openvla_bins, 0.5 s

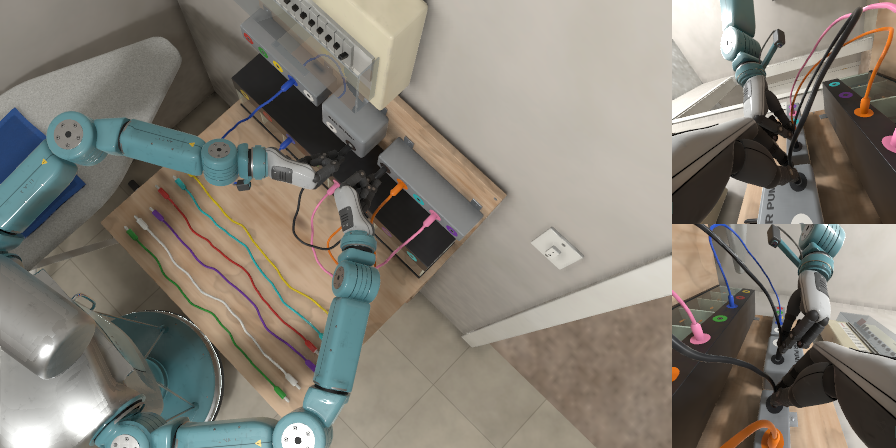R 70 -81 1275, 54 -54 64, -59 -79 -17, 0, tips 14 41 126, 17 54 126, 6 44 69. L -3 -130 1284, 75 -43 51, -66 -56 50, 0, tips 15 -40 125, 16 -56 127, 6 -44 69. Base. Camera 1486, 0 -24 -97

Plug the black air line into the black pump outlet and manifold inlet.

122 134 122 128 128 127 0 128 128 128 128 128 128 128 128 128 123 132 124 128 128 128 0 128 128 128 128 128 128 128 128 128 128 128 128
